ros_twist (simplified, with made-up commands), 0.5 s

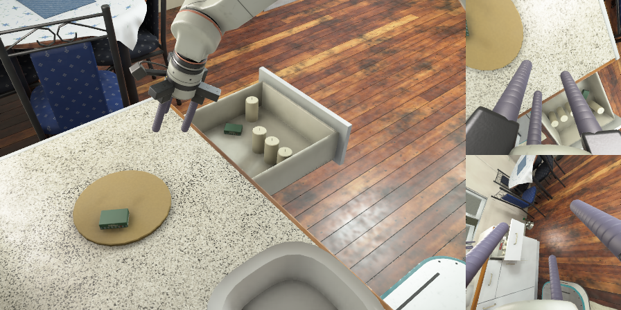R 529 -431 338, 80 40 -45, 46 -89 3, 116. L 627 599 269, 27 24 -93, 93 -31 19, 58. Camera -30 900 826, 60 -42 -68, -59 -81 -2

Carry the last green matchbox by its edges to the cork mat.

right_twist: {linear: {x: 0.000, y: -0.001, z: 0.000}, angular: {x: 0.00, y: 0.00, z: 0.00}}
right_gripper: {position: 0.116}
left_twist: {linear: {x: 0.097, y: -0.199, z: -0.063}, angular: {x: 0.01, y: 0.00, z: 0.00}}
left_gripper: {position: 0.058}
